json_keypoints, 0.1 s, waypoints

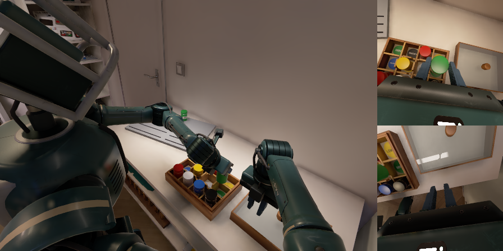R 469 -223 1011, 0 0 -100, 26 -97 0, 20. L 486 -47 1015, 64 18 -75, 27 -96 0, 42. Base. Camera 127 -414 1500, 42 74 -53, 88 -48 2
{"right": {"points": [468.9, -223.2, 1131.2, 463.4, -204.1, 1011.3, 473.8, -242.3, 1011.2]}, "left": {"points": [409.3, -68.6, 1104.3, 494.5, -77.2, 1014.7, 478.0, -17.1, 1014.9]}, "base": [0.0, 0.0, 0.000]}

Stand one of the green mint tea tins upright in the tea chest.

{"right": {"points": [468.7, -222.8, 1131.7, 463.7, -203.8, 1011.7, 473.8, -242.2, 1011.8]}, "left": {"points": [407.1, -73.7, 1098.0, 490.8, -78.4, 1008.0, 476.8, -27.2, 1008.0]}, "base": [-0.6, 0.4, 0.000]}
